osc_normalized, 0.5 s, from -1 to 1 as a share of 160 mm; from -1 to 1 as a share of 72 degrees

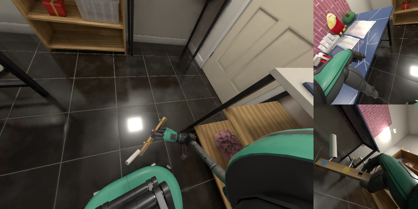R 374 -218 335, 54 54 -64, 19 67 72, 20, tips 14 29 124, 24 64 125, 6 64 125, -10 43 56, -22 42 51. L 253 463 978, 11 -18 -98, -82 -57 1, 96, tips 15 12 123, 21 -106 124, 4 -106 125, -13 -107 122, -28 -104 102. Base. Head -26 34. Camera 280 -39 991, 38 -36 -85, -38 -90 21

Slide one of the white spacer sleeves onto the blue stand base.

[0.221, -0.046, 0.522, 0.120, 0.021, 0.085, 0.89, 0.000, 0.000, 0.000, 0.000, 0.000, 0.000, 0.000, 0.000, 0.000, 0.000, 0.000, 0.000, 0.000, 0.000, 0.000, 0.000, 0.000, 0.000, 0.000, 0.000, 0.000, -1.00, 0.000, 0.000, 0.000, 0.000, 0.000, 0.000, 0.000, 0.000, 0.000, 0.000, 0.000, 0.000, 0.000, 0.000, 0.000, 0.000, 0.000, 0.000, 0.000, 0.000]
